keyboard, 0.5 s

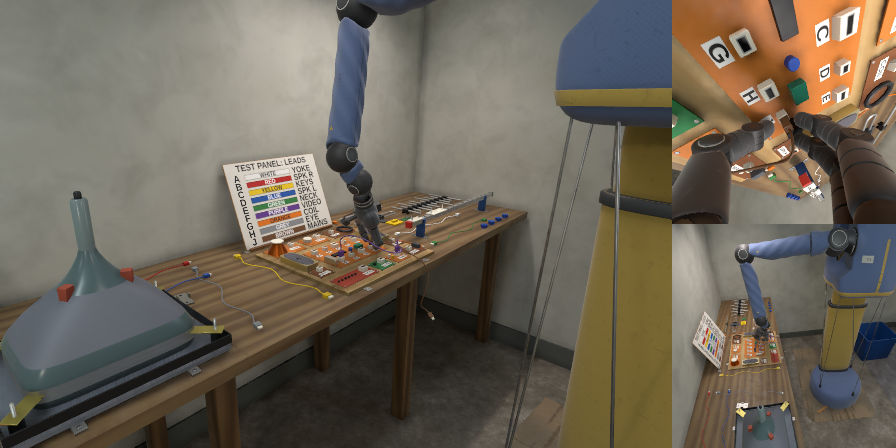R 123 461 1335, 21 84 50, -37 -40 84, 24, tips 0 -24 177, 15 22 178, -15 23 178. Base. Camera 1232, 0 29 96, 100 0 0

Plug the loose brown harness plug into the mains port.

> a8 r64 s16 z5 thumb 0 -3 0 index 0 3 0 middle 0 2 0
